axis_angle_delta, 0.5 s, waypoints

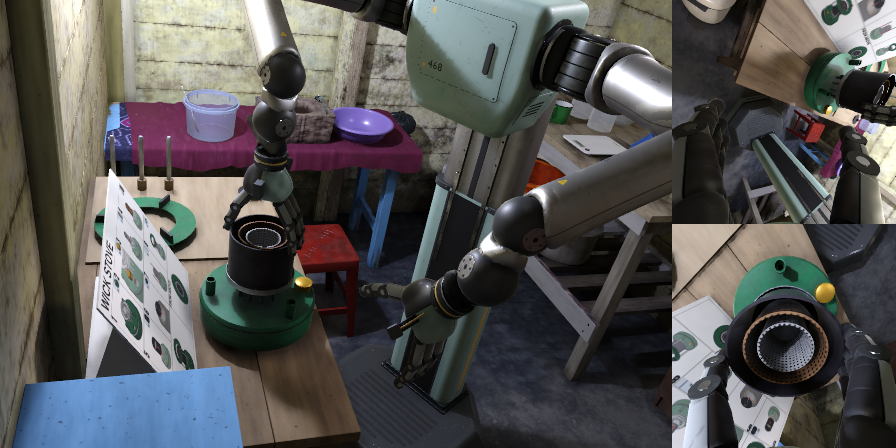R 515 -103 206, 1 0 -100, -50 87 -1, 126, tips 0 -72 146, 23 70 148, 0 73 147, -23 70 148. L 543 249 224, -4 -55 -84, -7 -83 55, 126, tips 0 76 145, 23 -74 146, 0 -74 147, -23 -74 146. Base. Camera 1170 642 846, -65 -56 -52, -71 69 14

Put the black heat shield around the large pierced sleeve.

right position: 0.0 0.0 -0.3; rotation: -0.51 -0.29 0.81 0.6; thumb: 0.0 -0.3 0.0; index: 0.0 0.2 0.0; middle: 0.0 0.2 -0.1; ring: 0.0 0.1 0.0
left position: 0.0 0.0 0.0; rotation: 0.99 0.12 -0.10 0.1; thumb: 0.0 0.0 0.0; index: 0.0 0.0 0.0; middle: 0.0 0.1 0.0; ring: 0.0 -0.1 0.0
base: 0.0 0.0 0.0
